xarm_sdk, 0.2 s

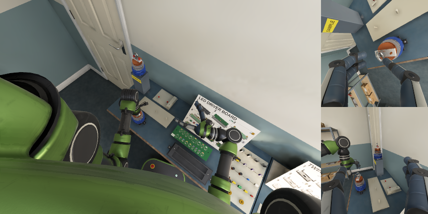R 417 -12 398, 53 85 0, 85 -53 0, 126, tips 0 -75 146, 12 74 147, -12 74 147. L 426 321 221, 41 31 -86, -68 -52 -51, 36, tips 0 27 146, 12 -26 146, -12 -26 147. Camera 91 21 1025, 43 15 -89, 33 -94 0
right.set_servo_cartesian([417.3, -12.0, 397.8, 33.6, -89.9, -155.6])
right.set_gripper_position(850)
right.move_thumb(0.0, -74.9, 145.6)
right.move_index(11.5, 73.7, 146.7)
right.move_middle(-11.5, 73.7, 146.7)
left.set_servo_cartesian([425.8, 321.0, 220.9, -149.0, -0.2, -53.1])
left.set_gripper_position(242)
left.move_thumb(0.0, 27.2, 145.8)
left.move_index(11.5, -26.0, 146.5)
left.move_middle(-11.5, -25.7, 146.5)

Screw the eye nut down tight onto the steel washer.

right.set_servo_cartesian([417.9, -11.9, 397.6, 2.1, -90.0, -124.1])
right.move_thumb(0.0, -74.8, 145.6)
right.move_index(11.5, 73.6, 146.8)
right.move_middle(-11.5, 73.6, 146.8)
left.set_servo_cartesian([424.2, 320.0, 213.3, -149.0, 0.3, -67.1])
left.move_thumb(0.0, 28.0, 145.4)
left.move_index(11.5, -26.4, 146.3)
left.move_middle(-11.5, -25.1, 147.0)
